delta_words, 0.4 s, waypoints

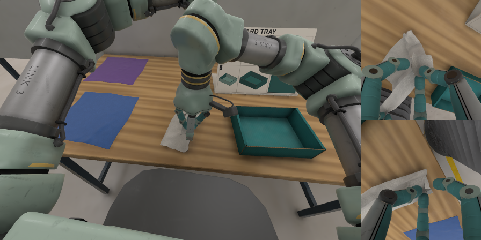R 31 323 257, 0 100 0, -93 0 -37, 16, tips 0 -6 145, 26 15 146, -7 9 146. L 60 278 471, 1 100 7, 61 -6 79, 15, tips 0 5 144, 25 -15 146, -9 -7 145. Base. Head 9 49. Camera 1278, 0 75 66, 100 0 0

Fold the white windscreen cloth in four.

R right 30 down 30 tipaway 1 ccw 4 close 14t500505497i500500500m506491495 L right 30 down 30 tipaway 1 close 15t500493496i500500500m509507495 B500500500 E501500
